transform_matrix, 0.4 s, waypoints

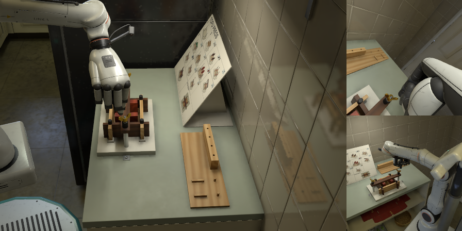R 475 -194 191, -2 -7 -100, 0 -100 7, 0, tips 31 63 116, 24 70 177, 9 62 106, -14 56 96, -32 55 85. Base. Camera 204 -1141 950, 34 70 -62, 91 -41 3
matrix: 1.000 0.003 -0.019 0.475 0.002 -0.998 -0.070 -0.194 -0.019 0.070 -0.997 0.191; gripper: 0.000; thumb: 0.031 0.063 0.116; index: 0.024 0.070 0.177; middle: 0.009 0.062 0.106; ring: -0.014 0.056 0.096; little: -0.032 0.055 0.085
base: 0.000 0.000 0.000

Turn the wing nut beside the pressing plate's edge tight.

matrix: 0.955 0.298 0.003 0.479 0.298 -0.953 -0.054 -0.199 -0.013 0.053 -0.999 0.191; thumb: 0.029 0.063 0.113; index: 0.025 0.068 0.177; ring: -0.014 0.057 0.094; little: -0.032 0.055 0.084
